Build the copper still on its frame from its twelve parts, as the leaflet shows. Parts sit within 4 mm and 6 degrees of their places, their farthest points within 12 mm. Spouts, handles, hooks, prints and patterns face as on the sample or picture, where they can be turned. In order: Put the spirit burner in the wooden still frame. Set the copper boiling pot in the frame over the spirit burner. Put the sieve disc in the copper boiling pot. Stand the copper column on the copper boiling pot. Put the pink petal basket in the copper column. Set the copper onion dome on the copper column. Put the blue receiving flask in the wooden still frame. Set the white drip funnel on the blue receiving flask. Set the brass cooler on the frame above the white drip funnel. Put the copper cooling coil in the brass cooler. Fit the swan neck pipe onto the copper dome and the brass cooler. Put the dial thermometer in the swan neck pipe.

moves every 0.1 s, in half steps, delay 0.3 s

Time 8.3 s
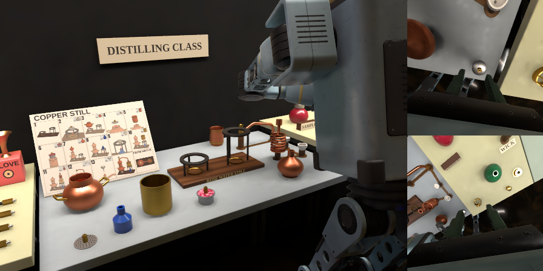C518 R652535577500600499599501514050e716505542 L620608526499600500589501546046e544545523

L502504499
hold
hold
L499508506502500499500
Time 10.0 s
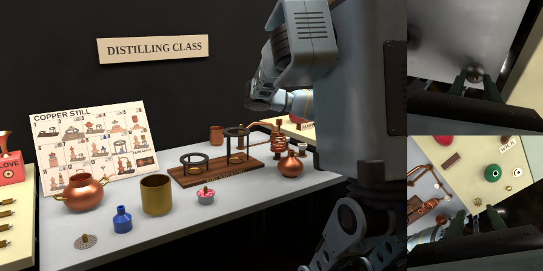C518 R652535577500600499599501514050e716505542 L622621526500600501588500547024e547551520

hold
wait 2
L498490501
L496474501
L480452500
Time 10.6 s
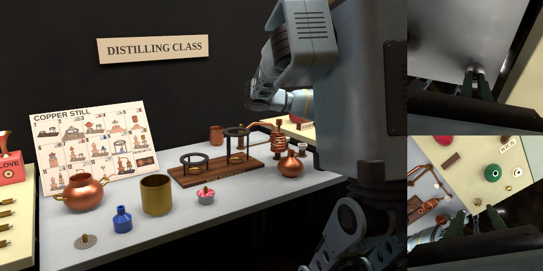C518 R652535577500600499599501514050e716505542 L622621526500600500588500547012e547551520

L460438499e455464513
L438432500
L422434502
L414442500
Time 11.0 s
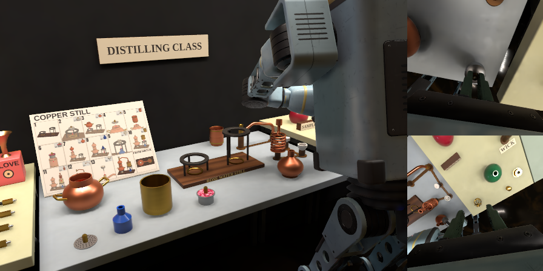C518 R652535577499600499599501514050e716505542 L618612526500600501588499547012e541546522

L411446500
L408450499e412456477
L406452499e412452470
L406454499
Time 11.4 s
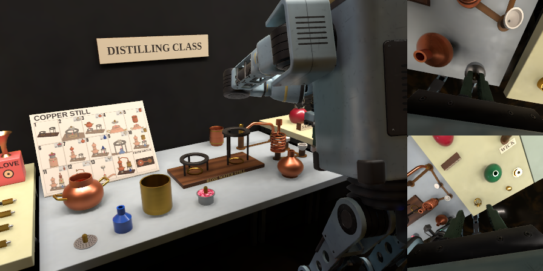C518 R652535577499600499599501514050e716505542 L599599526500600501588499547012e523538520

L406458496
L405460492
L403462488
L404466483
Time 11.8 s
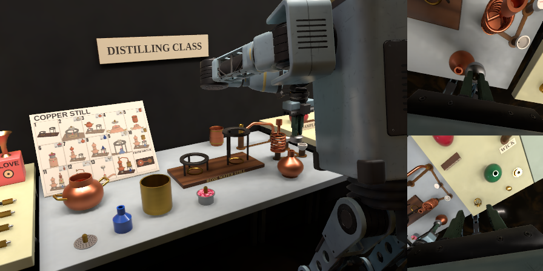C518 R652535577499600499599501514050e716505542 L579588526500600501588499547012e503529511

L404472475e427462415
L403484471e433464403
L402494469e440472393
L402504477e453478393
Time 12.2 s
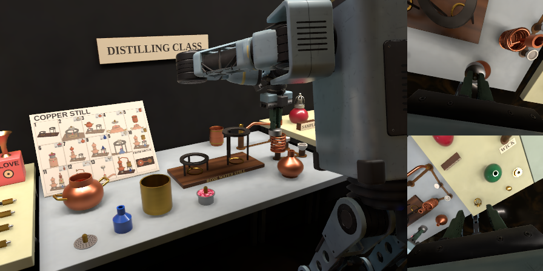C518 R652535577499600499599501514050e716505542 L557581521500600501588499547012e486521494

L399514486e463482396
L397516497e472478407
L396520503
L398524509
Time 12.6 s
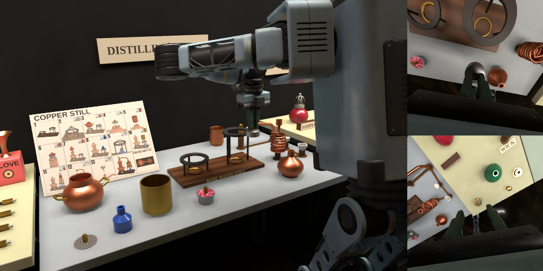C518 R652535577499600499599501514050e716505542 L535581516500600500588500547012e475515470

L399528511
L401530512501500502500
L402534514
L406540513
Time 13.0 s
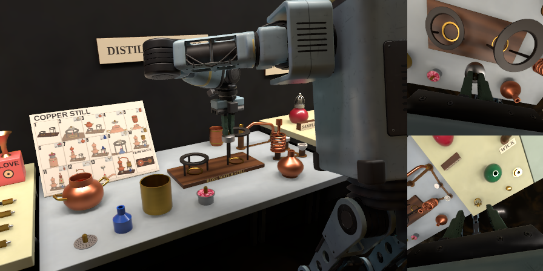C518 R652535577499600499599501514050e716505542 L513587517500600500588500547012e472512455

L412546514
L431552510
L455560505
L480564502
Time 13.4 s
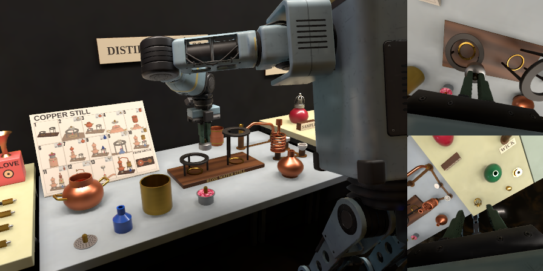C518 R652535577499600499599501514050e716505542 L492595520500600500588500547012e472512451

L496564501
L501552502
L501534502
L500516500
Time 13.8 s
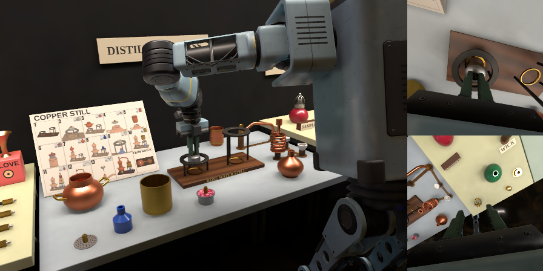C518 R652535577500600499599501514050e716505542 L486609520500600500588500547012e472516455

hold
hold
hold
L502504499
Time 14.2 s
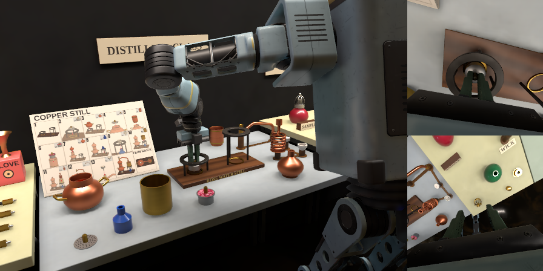C518 R652535577500600499599501514050e716505542 L486614521499600500588500547012e473518457

L503510498
L502514499
L500514500
hold
hold
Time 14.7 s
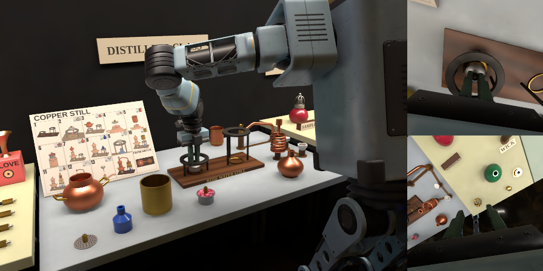C518 R652535577500600499599501514050e716505542 L486615520499600500588501547012e473519458

hold
L500502500500500500512
hold
hold
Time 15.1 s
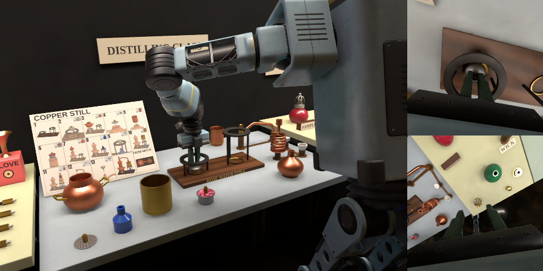C518 R652535577500600499599501514050e716505542 L486617520499600500588500547012e473519458

hold
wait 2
L499488498
L499472498
L498452501500498500500
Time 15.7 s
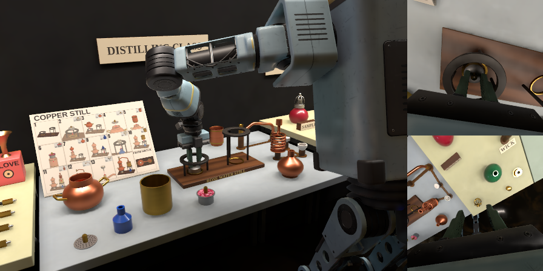C518 R652535577500600499599501514050e716505542 L486617521499600500588500547024e473519458

L493440497501496502500
L468438483503490505500
L442444468505484507540
L424456456506480505540
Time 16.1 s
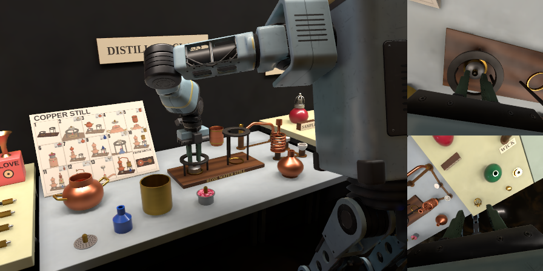C518 R652535577500600499599501514050e716505542 L486609520499600500588501548024e472516454

L413464451506478505540
L407472449506478508540
L406474447506478508540e509482440
L407476449506478508527
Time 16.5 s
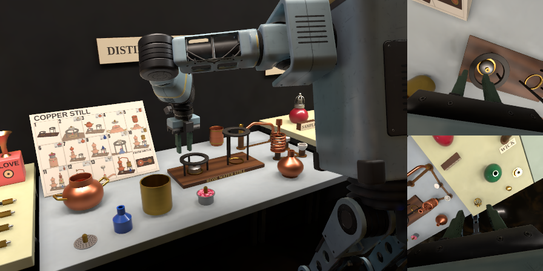C518 R652535577499600499599501514050e716505542 L473598512495600504581502558047e472508440

L405478450506478508500
L403482447506478508500
L403482451507478510500
L401486451507478510500
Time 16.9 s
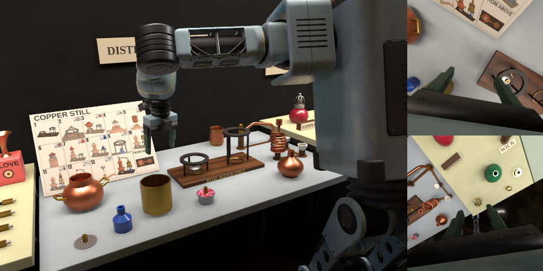C518 R652535577499600499599501514050e716505542 L452592501488599507570504571096e474505428

L401490451506478508500e503502488
L401496451506478508500e501510494
L400498453506478508500
L399502452506478508500
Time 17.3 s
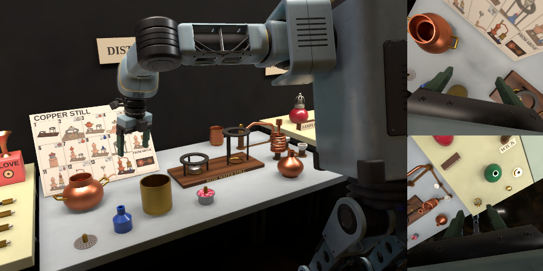C518 R652535577499600499599501514050e716505542 L431589489480598509557504582096e476503423

L403508454507478510500
L413522457506478508500
L427534464505482507500
L455536478505488507500
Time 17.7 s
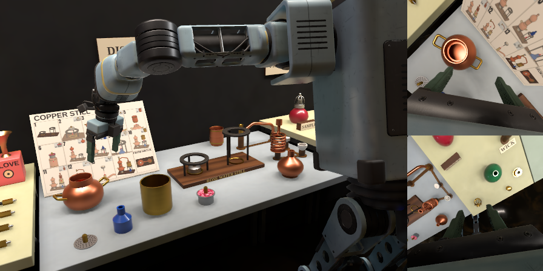C518 R652535577499600499599501514050e716505542 L409589478474596510542502591096e475505426

L481530491502492506500
R500500500 L496516498
L501506502500498500500
hold
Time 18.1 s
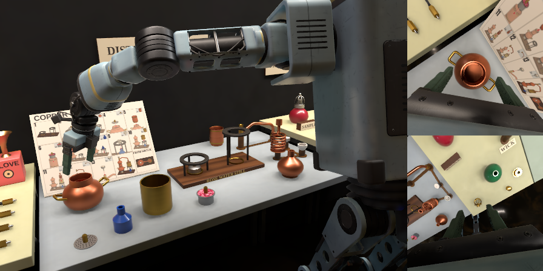C518 R652535577500600499599501514050e716505542 L396596472468594510531500595096e473508433

hold
L502510499
L503520500
L503532500
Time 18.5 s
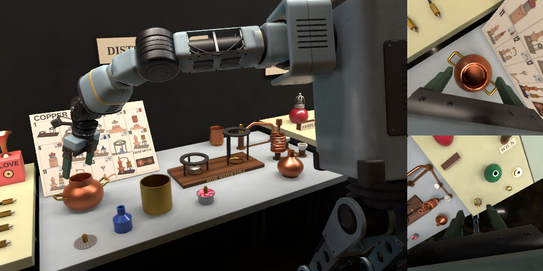C518 R652535577500600499599501514050e716505542 L396597472467594510529500596096e473509434

L503538500
L501536502
L500524500
L500512500
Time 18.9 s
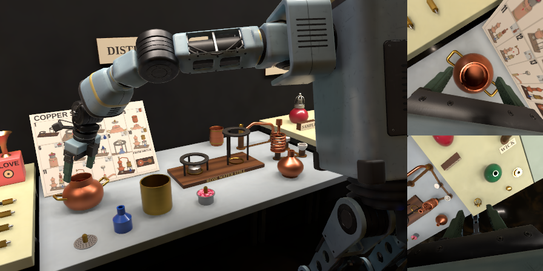C518 R652535577500600499599501514050e716505542 L396602472467594509529501596096e472511438

hold
hold
L502500499500500500460
L502500499500500500460
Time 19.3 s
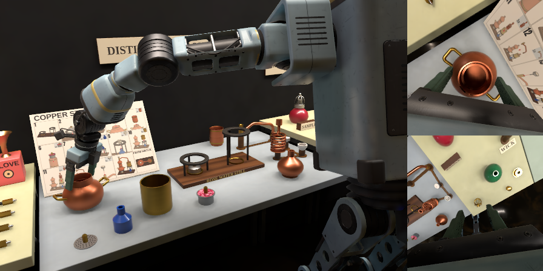C518 R652535577500600499599501514050e716505542 L396607472467594510529500596096e472512440

L500500500500500500460
L498500501500500500460
L500500500500500500490
L500500500500500500490
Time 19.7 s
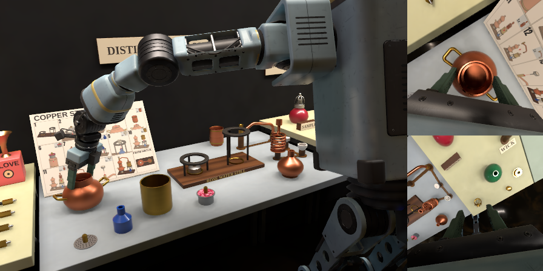C518 R652535577500600499599501514050e716505542 L396607472467594510530500596073e472512440

L500500500500500500490
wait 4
L501488502
L509474506500502500500
L532458517500504500500
L557446531500506500500
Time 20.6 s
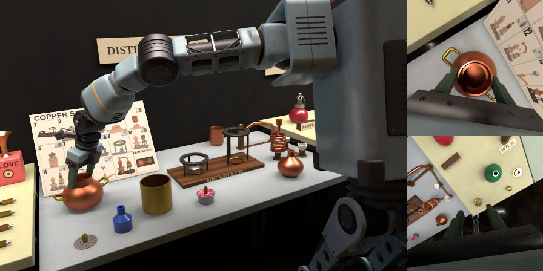C518 R652535577500600499599501514050e716505542 L396607472467594510530501596072e472512440

L575444542503508500500e513474436
L585448547503508500500e513478446
L591456551500510500500e512484459
L592458552500510500500
